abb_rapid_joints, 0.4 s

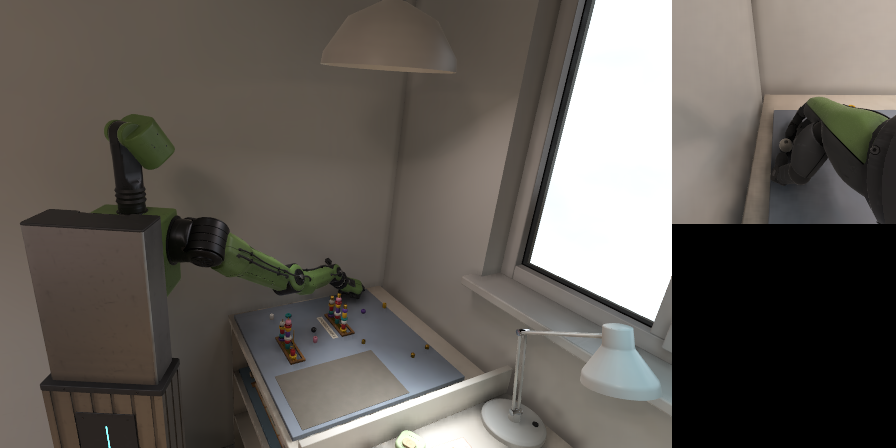R joints 40 33 32 -34 79, 635 -588 775, 52 6 -86, 15 -99 2, 17, tips 17 24 106, 17 69 108, 6 44 74, -10 41 66. Torso joints 674. Base. Camera -880 -464 1624, 94 -3 -33, -1 -100 7
MoveAbsJ [39.7,33.3,31.5,-33.9,78.8], vmax, fine, tool0;
g_MoveTo 17.2;
Set_thumb [17.1,24.3,106.3];
Set_index [17.3,69.4,107.7];
Set_middle [6.5,43.6,74.0];
Set_ring [-10.5,40.5,65.9];
Set_torso [674.5];
Set_base [0.0,0.0,0.0];

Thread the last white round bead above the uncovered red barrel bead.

MoveAbsJ [39.7,33.4,31.5,-33.9,78.8], vmax, fine, tool0;
g_MoveTo 9.7;
Set_thumb [17.1,29.2,106.3];
Set_index [17.3,64.4,107.7];
Set_middle [6.5,43.5,73.3];
Set_ring [-10.5,40.5,66.0];
